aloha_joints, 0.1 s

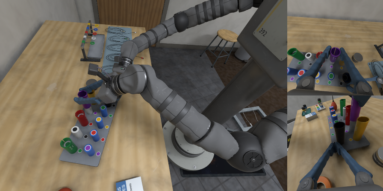R joints 52 20 -66 60 -82 46 -80, 670 37 31, 26 83 -49, 95 -30 0, 0. L joints 50 20 -49 80 36 -64 -128, 785 100 132, 80 -18 -57, -22 -98 0, 28. Camera 629 418 563, -14 -59 -79, -99 8 11
[0.866, 0.343, -0.858, 1.389, 0.632, -1.118, -2.232, 0.23, 0.911, 0.350, -1.155, 1.056, -1.430, 0.796, -1.390, 0.00]

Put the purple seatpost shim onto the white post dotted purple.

[0.861, 0.341, -0.863, 1.373, 0.619, -1.095, -2.236, 0.15, 0.909, 0.347, -1.157, 1.048, -1.432, 0.795, -1.393, 0.00]
